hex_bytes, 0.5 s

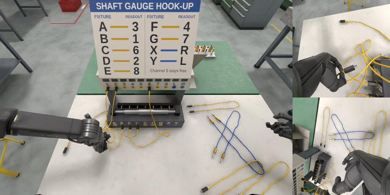R 438 438 231, -92 16 36, 17 99 1, 24, tips 13 14 90, 13 64 91, 5 37 62, -8 34 55, -18 33 50. L -183 642 237, 46 76 46, 59 -65 48, 0, tips 14 -32 90, 17 -45 91, 5 -38 52, -9 -36 47, -18 -35 43. Base. Head 0 53. Camera 752, 0 80 61, 100 0 0

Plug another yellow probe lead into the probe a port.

800800800800800800B4C8008008008008008008008008008008008008008008008EC71EAFF6D05DDA6DFFF80E7E27EF8088287EE800800800800800800800800800800800800800800
